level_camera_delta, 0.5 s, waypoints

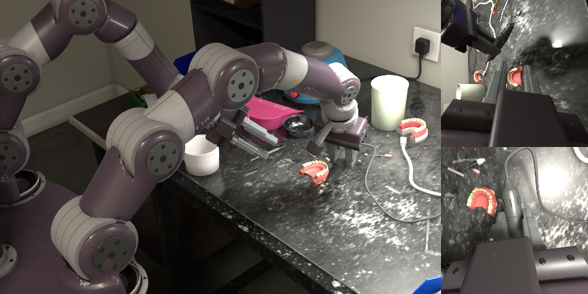R 192 748 1085, 11 95 30, 86 6 -51, 26. L 35 710 1092, 82 52 -25, -57 81 -14, 26. Camera 835, -5 54 84, 100 9 0

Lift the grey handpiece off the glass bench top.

R479486497502498504474 L566485438510554465500
